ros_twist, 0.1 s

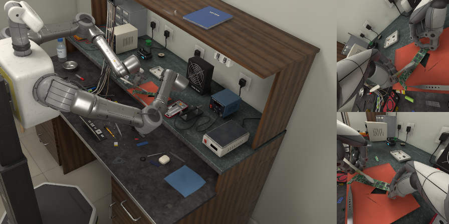R 721 -79 172, -34 37 -87, 73 68 0, 0, tips 19 46 122, 21 57 124, 7 48 68, -11 46 61. L 639 21 206, -10 18 -98, -89 -45 1, 6, tips 16 -38 134, 25 -60 135, 6 -60 135, -12 -59 131. Base. Camera -344 -1241 1341, 55 55 -63, 75 -65 9

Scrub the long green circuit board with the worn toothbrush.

right_twist: {linear: {x: 0.000, y: 0.000, z: 0.000}, angular: {x: 0.00, y: 0.00, z: 0.00}}
right_gripper: {position: 0.000}
right_thumb: {thumb_x: 0.000, thumb_y: 0.000, thumb_z: 0.000}
right_index: {index_x: 0.000, index_y: 0.000, index_z: 0.000}
right_middle: {middle_x: 0.000, middle_y: 0.000, middle_z: 0.000}
right_ring: {ring_x: 0.000, ring_y: 0.000, ring_z: 0.000}
left_twist: {linear: {x: -0.024, y: 0.043, z: -0.021}, angular: {x: 0.00, y: 0.00, z: 0.00}}
left_gripper: {position: 0.000}
left_thumb: {thumb_x: 0.000, thumb_y: 0.000, thumb_z: 0.000}
left_index: {index_x: 0.000, index_y: 0.000, index_z: 0.000}
left_middle: {middle_x: 0.000, middle_y: 0.000, middle_z: 0.000}
left_ring: {ring_x: 0.000, ring_y: 0.000, ring_z: 0.000}
cmd_vel: {linear: {x: 0.000, y: 0.000}, angular: {z: 0.00}}
